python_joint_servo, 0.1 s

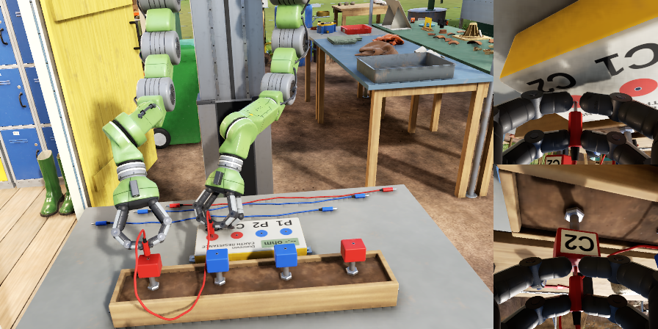R joints 4 27 13 56 34 -71 -93, 756 -193 141, 61 17 -77, -26 96 0, 4, tips 18 -10 130, 18 10 130, -18 12 131, -18 -12 131. L joints -26 0 33 59 20 -64 -77, 603 -65 78, 54 -31 -79, 49 87 0, 5, tips 18 10 130, 18 -10 130, -18 -12 131, -18 12 131. Torso joints 803. Base. Camera 1466 13 651, -90 1 -43, 4 100 -6
right.servo_j([0.071, 0.477, 0.233, 0.984, 0.588, -1.235, -1.617])
right.gripper.move(0.004)
right.move_thumb(0.018, -0.010, 0.130)
right.move_index(0.018, 0.010, 0.130)
right.move_middle(-0.018, 0.012, 0.131)
right.move_ring(-0.018, -0.012, 0.131)
left.servo_j([-0.448, 0.002, 0.576, 1.035, 0.354, -1.111, -1.352])
left.gripper.move(0.005)
left.move_thumb(0.018, 0.010, 0.130)
left.move_index(0.018, -0.010, 0.130)
left.move_middle(-0.018, -0.012, 0.131)
left.move_ring(-0.018, 0.012, 0.131)
torso.move(0.803)
base.move(0.000, 0.000, 0.000)

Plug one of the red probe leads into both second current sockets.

right.servo_j([0.072, 0.487, 0.220, 0.967, 0.581, -1.215, -1.629])
right.move_thumb(0.018, -0.010, 0.131)
right.move_index(0.018, 0.011, 0.130)
right.move_middle(-0.018, -0.005, 0.121)
right.move_ring(-0.018, 0.005, 0.120)
left.servo_j([-0.453, 0.067, 0.585, 0.961, 0.376, -1.231, -1.303])
left.gripper.move(0.004)
left.move_index(0.018, -0.011, 0.130)
left.move_middle(-0.018, 0.006, 0.120)
left.move_ring(-0.018, -0.006, 0.120)
